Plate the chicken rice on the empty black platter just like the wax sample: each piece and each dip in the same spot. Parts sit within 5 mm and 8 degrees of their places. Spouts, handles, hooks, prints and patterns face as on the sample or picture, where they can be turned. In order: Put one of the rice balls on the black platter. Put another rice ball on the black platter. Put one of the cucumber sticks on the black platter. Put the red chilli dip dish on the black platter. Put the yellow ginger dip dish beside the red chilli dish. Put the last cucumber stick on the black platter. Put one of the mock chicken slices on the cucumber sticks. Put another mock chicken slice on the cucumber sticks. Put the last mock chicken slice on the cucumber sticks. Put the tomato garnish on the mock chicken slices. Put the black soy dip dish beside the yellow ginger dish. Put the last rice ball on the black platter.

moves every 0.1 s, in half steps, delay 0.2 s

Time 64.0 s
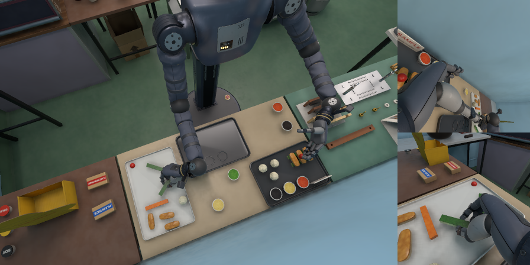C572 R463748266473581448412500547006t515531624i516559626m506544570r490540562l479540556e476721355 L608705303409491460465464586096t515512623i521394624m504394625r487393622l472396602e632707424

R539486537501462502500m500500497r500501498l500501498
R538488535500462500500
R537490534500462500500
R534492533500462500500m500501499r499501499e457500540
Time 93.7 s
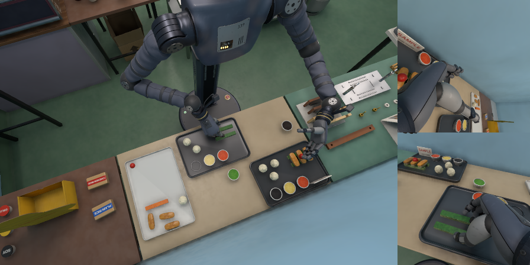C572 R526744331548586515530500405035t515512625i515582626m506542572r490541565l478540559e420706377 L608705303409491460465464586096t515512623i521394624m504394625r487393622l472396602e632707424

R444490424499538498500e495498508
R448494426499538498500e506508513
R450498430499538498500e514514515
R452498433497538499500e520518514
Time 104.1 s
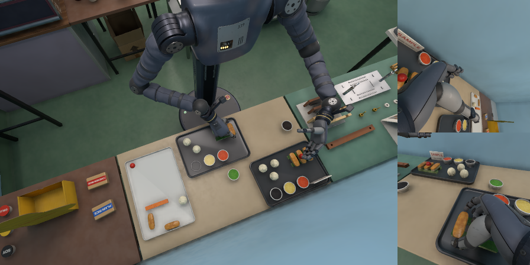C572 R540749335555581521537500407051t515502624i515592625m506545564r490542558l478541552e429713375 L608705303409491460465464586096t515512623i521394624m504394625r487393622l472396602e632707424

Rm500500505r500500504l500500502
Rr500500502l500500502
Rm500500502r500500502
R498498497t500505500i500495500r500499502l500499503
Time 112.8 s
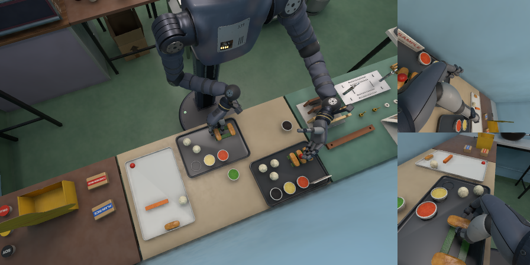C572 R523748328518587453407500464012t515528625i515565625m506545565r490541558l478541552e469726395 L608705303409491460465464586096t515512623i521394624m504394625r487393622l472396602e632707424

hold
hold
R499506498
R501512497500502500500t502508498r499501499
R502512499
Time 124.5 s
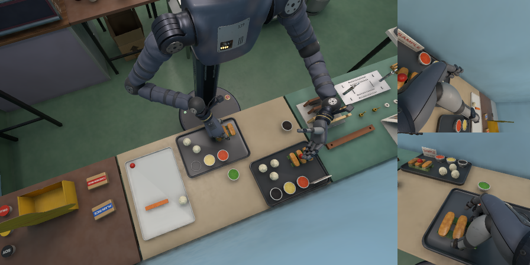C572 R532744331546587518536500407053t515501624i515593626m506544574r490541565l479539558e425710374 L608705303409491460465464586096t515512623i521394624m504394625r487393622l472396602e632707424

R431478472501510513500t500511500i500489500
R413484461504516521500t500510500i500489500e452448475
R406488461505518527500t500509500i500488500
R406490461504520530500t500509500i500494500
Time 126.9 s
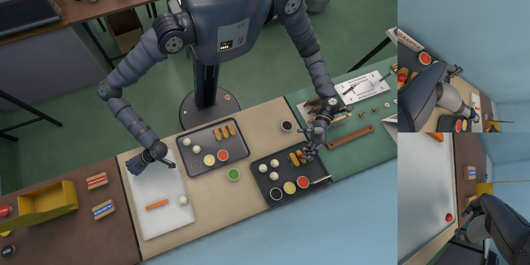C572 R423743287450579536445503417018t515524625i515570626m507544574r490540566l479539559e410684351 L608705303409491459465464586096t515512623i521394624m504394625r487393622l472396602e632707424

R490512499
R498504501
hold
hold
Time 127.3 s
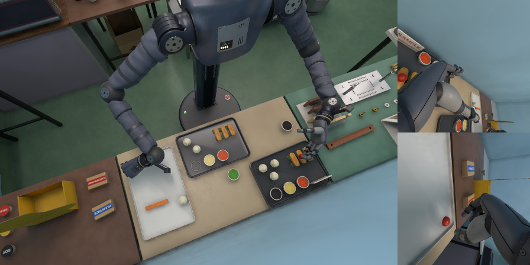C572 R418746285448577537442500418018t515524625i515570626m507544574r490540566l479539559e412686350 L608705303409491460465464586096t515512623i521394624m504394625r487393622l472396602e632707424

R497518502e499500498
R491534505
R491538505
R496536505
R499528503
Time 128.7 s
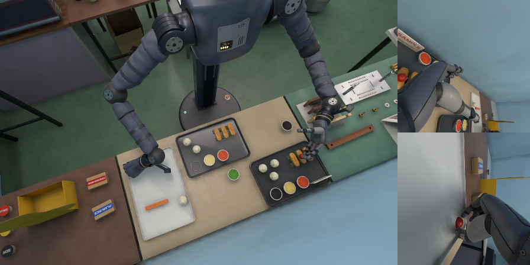C572 R417756286448577537442500418013t515527625i515566626m507544574r490540566l479539559e413689351 L608705303409491460465464586096t515512623i521394624m504394625r487393622l472396602e632707424

Rt500501499i500496499
Rt500505498i501492497m500500499r500500499l500500499
Ri501494497m500500497r500500497l500500498
R507486503500498500500t501507499i501495499l501500497
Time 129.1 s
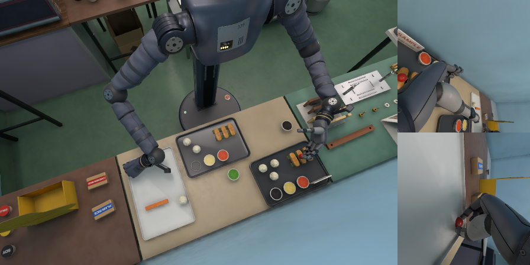C572 R417756286447577537442500418009t515529625i515563627m507544574r490540566l479539559e413689351 L608705303409491460465464586096t515512623i521394624m504394625r487393622l472396602e632707424

R519464507500496500500m500500497r500500497l501501498
R537452515500486500500m500500497l500501498
R562454525500474500500i501494498r499501498
R575462534500466500500
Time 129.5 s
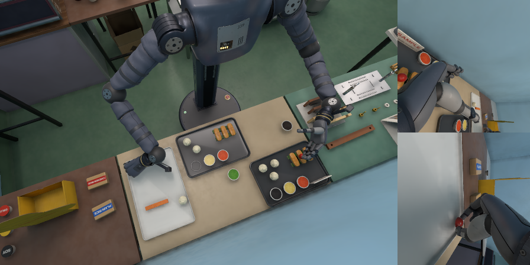C572 R418753287447577536444500417008t515530624i516562626m507544571r490540563l479539556e412688351 L608705303409491460465464586096t515512623i521394624m504394625r487393622l472396602e632707424

R577474535500464500500
R574482532500462500500
R571488532502462499500
R570492530502464499500i500493498m500500499r500500499l501500499
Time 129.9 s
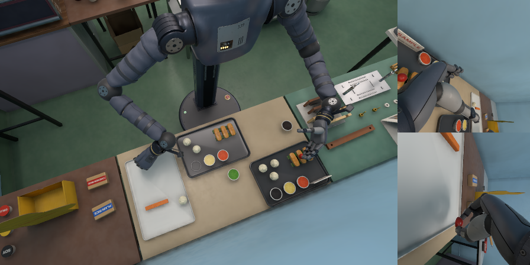C572 R433744293440577522465499406008t515530625i516562626m507544569r490541561l478540555e409684353 L608705303409491460465464586096t515512623i521394624m504394625r487393622l472396602e632707424

R567494529500464500500i500494499e504506500
R564494529500464500500e503504498
R564496529500462500500e504506500
R563498530500462500500
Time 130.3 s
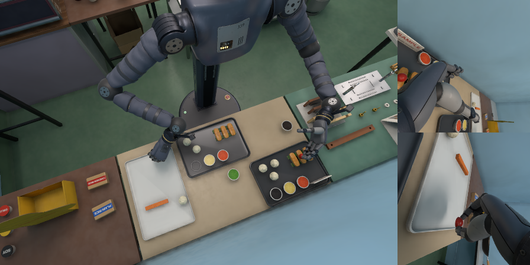C572 R449742299436577505493500400008t515530625i515562626m507544568r490541560l479540555e409685353 L608705303409491460465464586096t515512623i521394624m504394625r487393622l472396602e632707424

R560498529500464500500
R559500527500464500500
R561500526502462499500
R559500527502462499500
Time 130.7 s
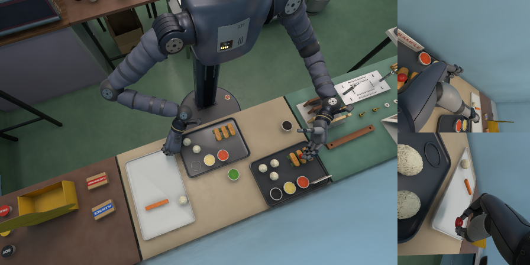C572 R462741305437576486521500402008t515530625i515562626m507544568r490541560l479540554e411687354 L608705303409491460465464586096t515512623i521394624m504394625r487393622l472396602e632707424

R559500527500462500500
R557500528500464500500
R558500526500464500500
R558500526500462500500
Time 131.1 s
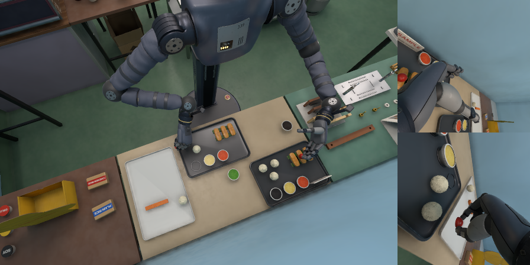C572 R476741310444576469548500412008t515530625i515562626m507544568r490541560l479540554e412690355 L608705303409491460465464586096t515512623i521394624m504394625r487393622l472396602e632707424

R559500527500462500500
R559500527500462500500e509506492
R559502527502462499500
R561502526502464499500
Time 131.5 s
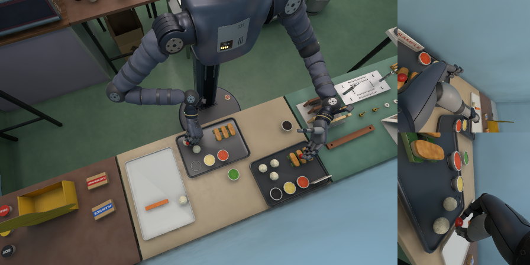C572 R489741315454576454571500430008t515530625i515562626m507544568r490541560l479540554e414693355 L608705303409491460465464586096t515512623i521394624m504394625r487393622l472396602e632707424

R562502528500464500500
R564502529500462500500
R566504528501462497500
R569504528501462497500
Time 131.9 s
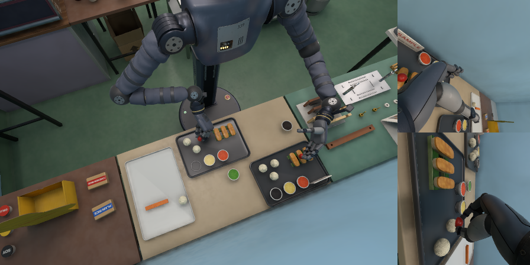C572 R503742321469576443588501452008t515530625i515562626m507544568r490541560l479540554e417696354 L608705303409491460465464586096t515512623i521394624m504394625r487393622l472396602e632707424

R570506530500462500500e531518481
R570508530500466500500e536520478
R566510528502468499500
R553512522502476499500
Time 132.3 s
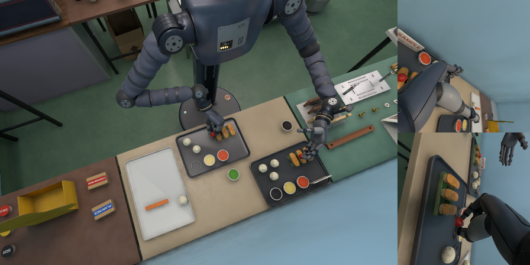C572 R519743327487576437598500479008t515530625i515562626m507544568r490541560l479540554e423700351 L608705303409491460465464586096t515512623i521394624m504394625r487393622l472396602e632707424

R534512514500486500500
R517510508500494500500t499505498i501494498
hold
hold
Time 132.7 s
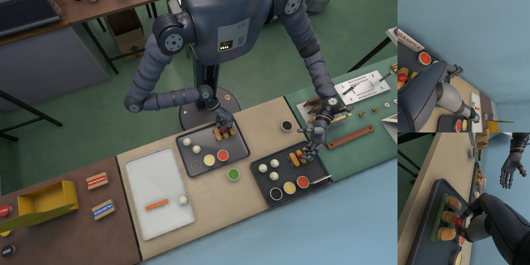C572 R531745332498576435600500497008t515530625i515562626m507544568r490541560l479540554e430704348 L608705303409491460465464586096t515512623i521394624m504394625r487393622l472396602e632707424

hold
R500500500
R500504500
R503508501t502506499
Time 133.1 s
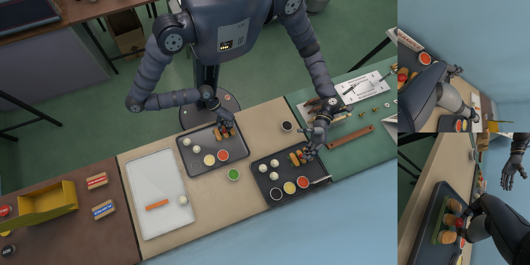C572 R532746332499576436600500498008t514529624i515561626m507544568r490541560l479540554e430704348 L608705303409491460465464586096t515512623i521394624m504394625r487393622l472396602e632707424

R503510501
R501508502
R500506500
hold
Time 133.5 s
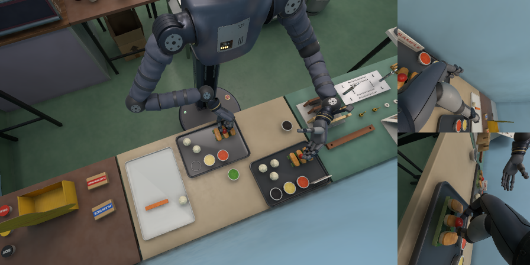C572 R533747332499576436600500498008t515529624i515561626m507544568r490541560l479540554e431705349 L608705303409491460465464586096t515512623i521394624m504394625r487393622l472396602e632707424

hold
hold
Rt500503499i500497499
R498498501t500501500i500500501
Rt500498500i500501500
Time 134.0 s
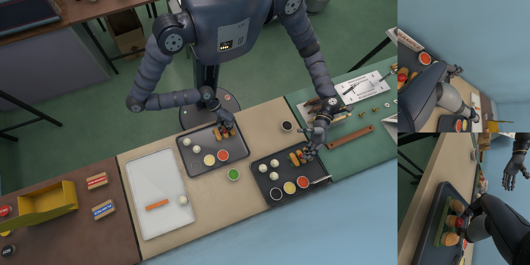C572 R533748332499576436600500498008t515529624i515561626m507544568r490541560l479540554e431705349 L608705303409491460465464586096t515512623i521394624m504394625r487393622l472396602e632707424

R500498500t500497500i500502500
R500494500t500496500i500504499
R503484501t500493500i499510500m500500502r500500502l500500501
R516474504500498500500t500485500i500517500m500499503l500499502
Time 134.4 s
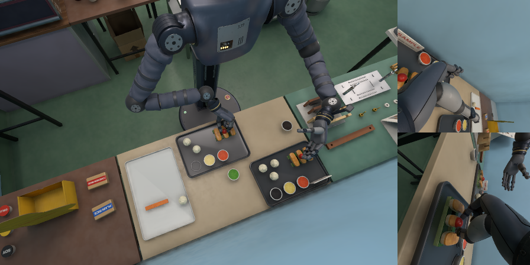C572 R532748333499577436600500498011t515527624i515563626m507544568r490541560l479540554e430705349 L608705303409491460465464586096t515512623i521394624m504394625r487393622l472396602e632707424

R536468506500494500500t500480500i500521500m500499504l500499503
R565470510500486500500t500485500m500500504r500500502
R588476514500476500500r500500502
R598484515500470500500t500498500r500500502l501500502e583512459
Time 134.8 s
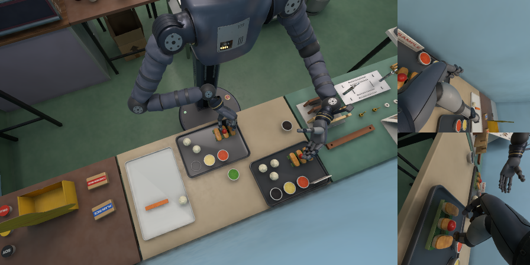C572 R536743333500576436600500500033t515513625i515580626m507543571r490541562l478539556e434706347 L608705303409491460465464586096t515512623i521394624m504394625r487393622l472396602e632707424

R600490514500466500500r500500502
R597494513502464499500m499500501r500500502
R595496514502464499500l500500501
R593498514500464500500
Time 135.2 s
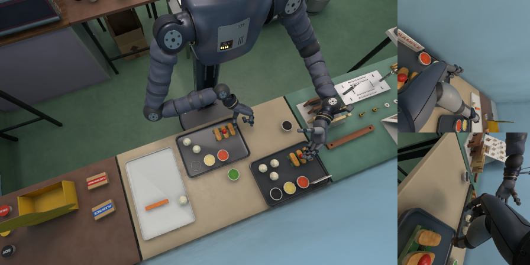C572 R557739336513576437598501521045t515505625i515588626m507544573r490541564l479539559e452709339 L608705303409491459465464586096t515512623i521394624m504394625r487393622l472396602e632707424

R593500514500464500500
R594502513502464499500
R594504513502462499500
R596506512502464499500
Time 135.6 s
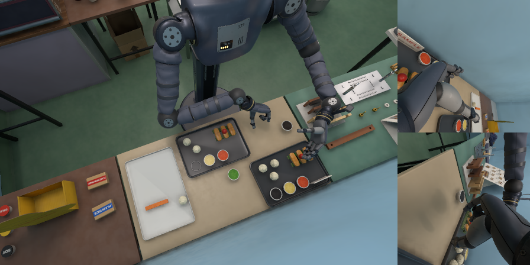C572 R579738340529576442588501547045t515506625i515588626m506544574r490541566l479539560e469707331 L608705303409491459465464586096t515512623i521394624m504394625r487393622l472396602e632707424

R595510510502468499500
R585514509502472499500
R567518506500478500500
R544520503500486500500
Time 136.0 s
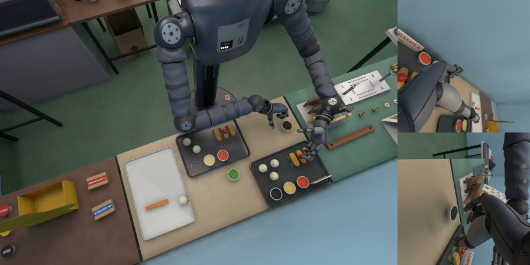C572 R601740343544577453573500568045t515506625i515588626m506544574r490541566l479539560e488699324 L608705303409491459465464586096t515512623i521394624m504394625r487393622l472396602e632707424

R523520500
R509512499502498499500
hold
hold
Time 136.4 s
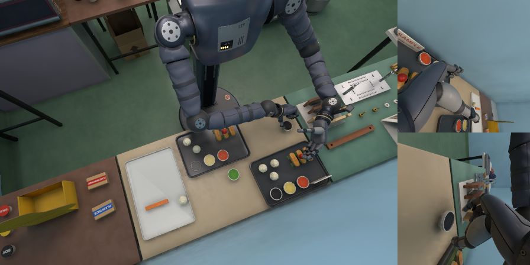C572 R612744343548577458565501576045t515506625i515588626m506544574r490541566l479539560e499694323 L608705303409491460465464586096t515512623i521394624m504394625r487393622l472396602e632707424

R502518496
R506534494
R504538495
R502534496
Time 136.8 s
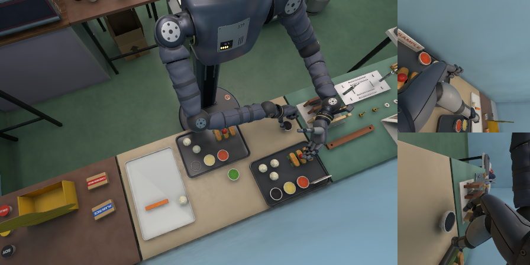C572 R613746343549577459565500576045t515506625i515588626m506544574r490541566l479539560e500694324 L608705303409491460465464586096t515512623i521394624m504394625r487393622l472396602e632707424

R502526499
R500518500
R500508500
hold
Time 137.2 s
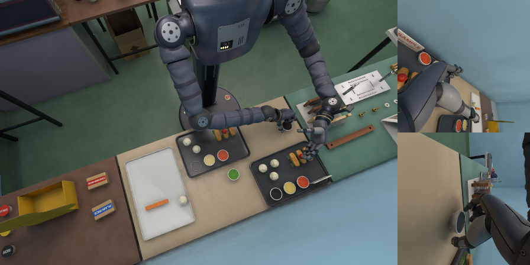C572 R613754342549577459565500576045t515506625i515588626m506544574r490541566l479539560e501695326 L608705303409491460465464586096t515512623i521394624m504394625r487393622l472396602e632707424

hold
Rt500503500i500497500
Rt500504500
Ri500497500
Rt500503500i500497500
Rt500503500i500496500
Rt500503500i500496500
Rt500503500i500496500
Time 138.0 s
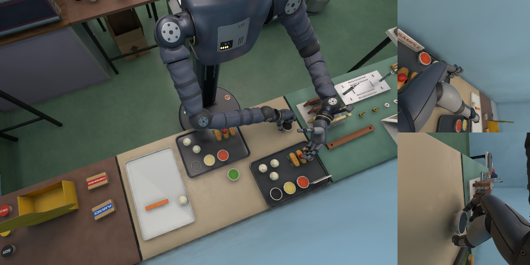C572 R613755342549577459565500576038t515510625i515583626m506544574r490541566l479539560e501696326 L608705303409491460465464586096t515512623i521394624m504394625r487393622l472396602e632707424

Rt500503500i500495500
Rt500499500i500500499
Rt500503500i500497500m500500499
Rt501508499i501492499m501500497r500500497l501500498
Rt501509499
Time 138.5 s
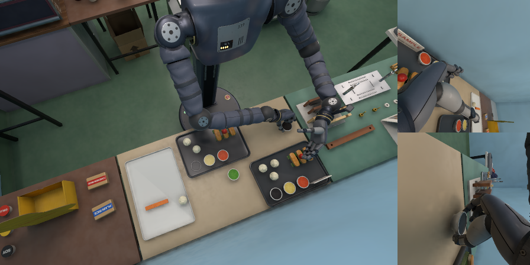C572 R613755342549577459565500576035t515512625i515580626m506544574r490541566l479539560e501696326 L608705303409491460465464586096t515512623i521394624m504394625r487393622l472396602e632707424

R500496500t501510499i501491499m500500497r500500497l501500497
R497472499i500491499m500500497r500500497l501500497
R493446497500504500500m500500497
R475432490500514500500m500500497r500500497l500500498
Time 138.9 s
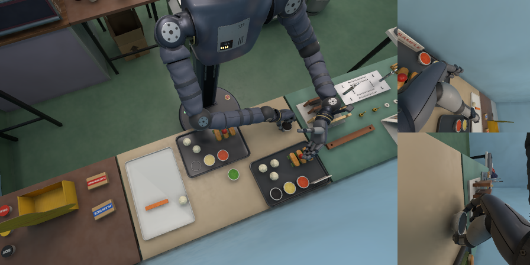C572 R613754342549577459565500576033t515513624i516579625m506544571r490541563l479539557e501696326 L608705303409491460465464586096t515512623i521394624m504394625r487393622l472396602e632707424

R451434481500522500500m500500497r500500497l500500498
R426458468500528500500
R411486458499530498500t500509499m500500497r500501497l500501498
R403500456500530500500
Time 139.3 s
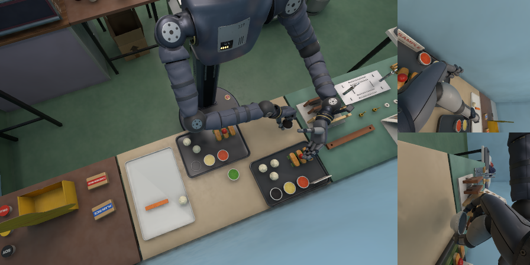C572 R608741340545577454572500570033t515513624i515579625m506544567r490540560l479539554e494696323 L608705303409491460465464586096t515512623i521394624m504394625r487393622l472396602e632707424

R404502458500532500500
R407502458498534501500m500501498r500501499l500501499e414518517
R407502458498534501500
R406500457500536500500
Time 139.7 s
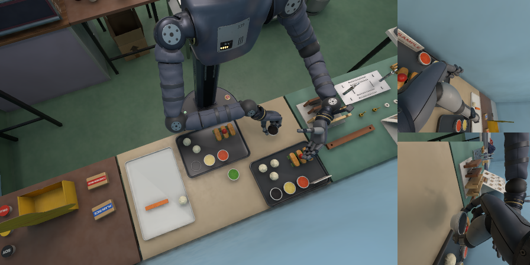C572 R587739330533577445586499551033t515513624i515579625m506544565r490541557l479540552e474702325 L608705303409491460465464586096t515512623i521394624m504394625r487393622l472396602e632707424

R406500457500536500500i501491499r499501499l500501499
R406500457498536501500
R407500456498538501500
R407500456501538502500
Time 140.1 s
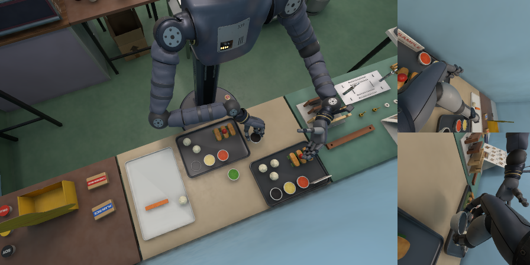C572 R565740320518577438596499527034t515513624i515579625m506545563r490542556l478541551e455704331 L608705303409491460465464586096t515512623i521394624m504394625r487393622l472396602e632707424

R407500456501536502500e438484521
R407500456498536501500e440480520
R406500454498536501500e443480521
R405500455500536500500e444478520
